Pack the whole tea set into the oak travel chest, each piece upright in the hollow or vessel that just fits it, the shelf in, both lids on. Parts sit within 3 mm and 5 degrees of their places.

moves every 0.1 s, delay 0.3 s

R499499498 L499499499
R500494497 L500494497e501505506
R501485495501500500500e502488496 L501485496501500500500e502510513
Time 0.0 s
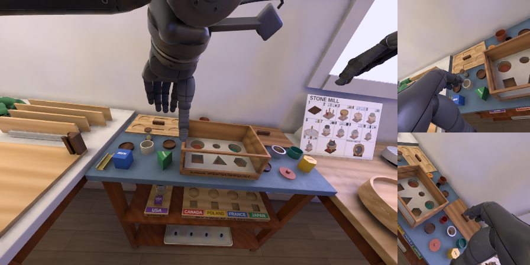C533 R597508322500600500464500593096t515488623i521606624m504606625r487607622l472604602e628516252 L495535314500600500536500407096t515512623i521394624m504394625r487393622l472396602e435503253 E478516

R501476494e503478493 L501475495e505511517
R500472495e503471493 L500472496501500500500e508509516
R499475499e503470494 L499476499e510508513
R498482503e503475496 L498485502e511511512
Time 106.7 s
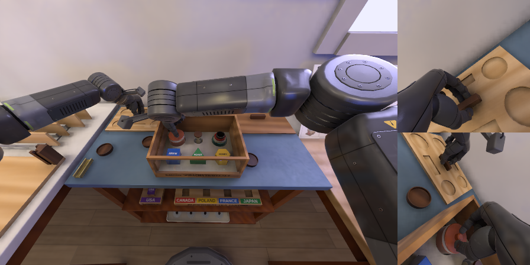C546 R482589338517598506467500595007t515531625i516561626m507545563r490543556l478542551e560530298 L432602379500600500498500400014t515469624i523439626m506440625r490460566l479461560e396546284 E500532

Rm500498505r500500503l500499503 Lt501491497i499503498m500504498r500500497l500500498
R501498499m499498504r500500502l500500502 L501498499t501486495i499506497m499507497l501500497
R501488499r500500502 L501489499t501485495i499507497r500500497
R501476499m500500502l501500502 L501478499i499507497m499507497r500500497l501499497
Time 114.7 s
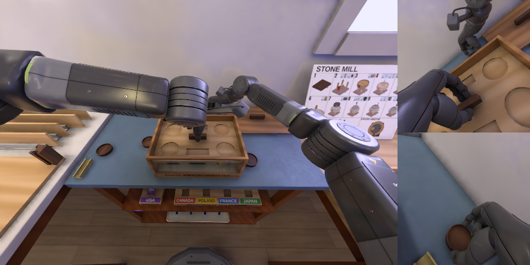C546 R518605378478597486444499583033t515513624i515577625m506544570r490540562l479540556e581561298 L502582327500600502499502400019t515470624i524437625m507436625r490459560l478460554e424521292 E500532

R494447490500497500500 L454480500500513501500r500500502
R489447482500497499500m500500497r500501498l500501498 L443491501500515501500l501500502
R483453473500497500500e507476497 L439500501501516502500r500501501e439520468
R479462464501497500500 L439503501501516502500e442524464
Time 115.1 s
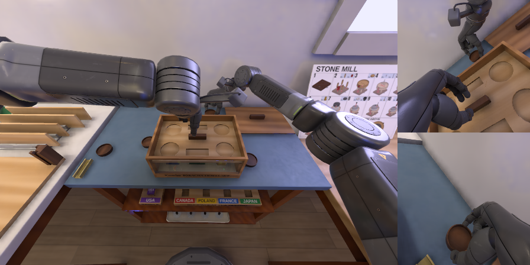C546 R517594378478597485443499582033t515513624i515577625m506544566r490540559l479540554e581555298 L498574327500600502495502400019t515470624i524436625m507436625r490459564l478460557e417518288 E500532

R476473457500497500500m500501499r500501499l500501499 L441503501500516502500l500500501e448526462
R473480453500497500500 L441504501500516502500e454525459
R472487451500497500500 L440504501501516502500l500501501
R472489450500496500500 L439504502501516502500
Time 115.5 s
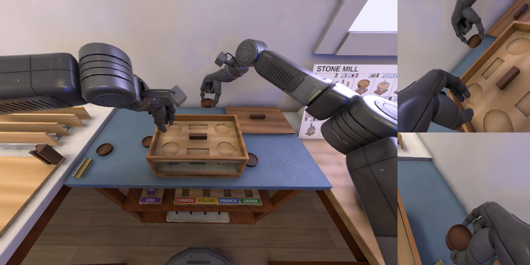C546 R512576368479597485440499580033t515513624i515577625m506544563r490541557l478541552e585545297 L475572328498600503474503404019t515470624i524436625m507436625r490460566l479460558e394525276 E500532

R472488451 L440503502500516502500
R472488451500497501500e499488498 L440503502500516502500
R472489450500497501500e495487499 L441505501500516502500
R472491450500496500500e492487500 L442508501501516502500
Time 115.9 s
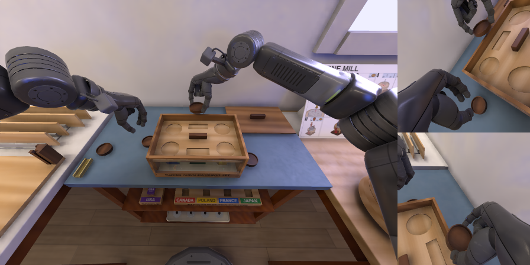C546 R501569349480597485436499577033t515513624i515577625m506545563r490542556l478541551e589541294 L451574329497600504453502412019t515470624i524436625m507436625r490460566l478461560e377535259 E500532

R473498452500496500500e489491502 L447517501501516502500
R475509455499497500500e489495503 L453529501501516502500
R481520465499498500500 L464537501501515502500
R489529480500498500500 L478538500501513502500
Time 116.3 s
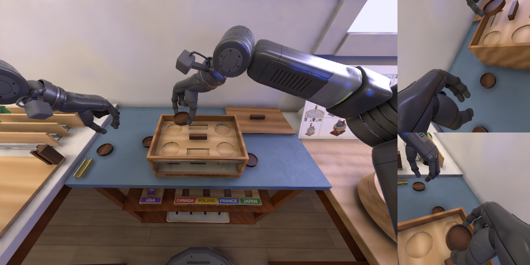C546 R489566330480597485433498574033t515513624i515577625m506545563r490542556l478541551e588536294 L427577330496600505435502424019t515470624i524436625m507436625r490460566l478461560e370544247 E500532

R497529492 L490533499500510502500
R501522498500499501500 L497524499500507501500
R502513499 L500513499500504501500
L501504499
